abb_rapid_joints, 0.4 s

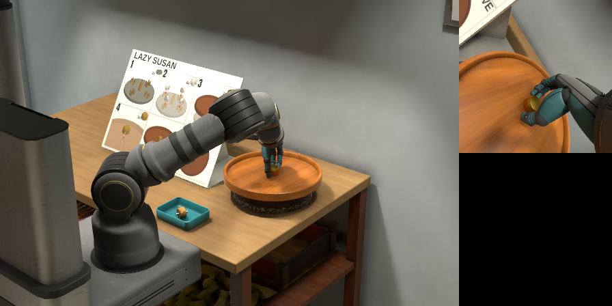R joints 53 56 68 101 105 -31 -153, 570 25 74, 0 0 -100, 94 33 -1, 38, tips 13 14 104, 20 64 105, 5 64 105. Torso joints 480. Base. Camera -805 -1039 917, 68 60 -42, 65 -76 -1
MoveAbsJ [53.3,56.4,67.8,101.4,104.5,-30.7,-153.1], vmax, fine, tool0;
g_MoveTo 38.0;
Set_thumb [12.9,13.9,104.2];
Set_index [19.7,64.4,105.2];
Set_middle [5.4,64.4,104.9];
Set_torso [480.4];
Set_base [0.0,0.0,0.0];

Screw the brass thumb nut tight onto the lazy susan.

MoveAbsJ [56.1,62.1,72.0,99.4,109.1,-32.9,-168.2], vmax, fine, tool0;
g_MoveTo 35.3;
Set_thumb [12.9,16.0,104.1];
Set_index [19.6,62.3,105.1];
Set_middle [5.4,62.3,104.9];
Set_base [0.1,0.0,0.0];
